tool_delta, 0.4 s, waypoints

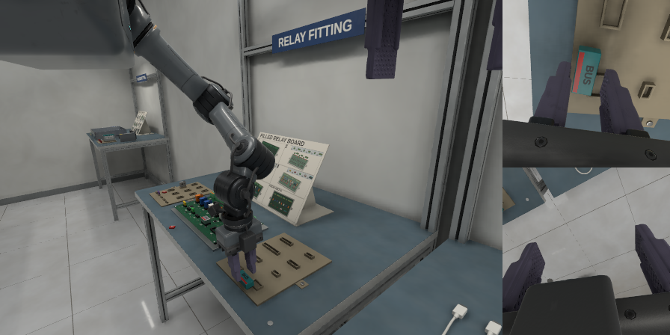R 146 -19 228, 0 100 0, 34 0 -94, 94. L -34 404 534, 5 100 4, 84 -6 55, 31. Base. Camera 443, -1 28 96, 100 4 0

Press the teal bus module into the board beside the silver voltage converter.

R500500500 L500499515501500500501 B500500500
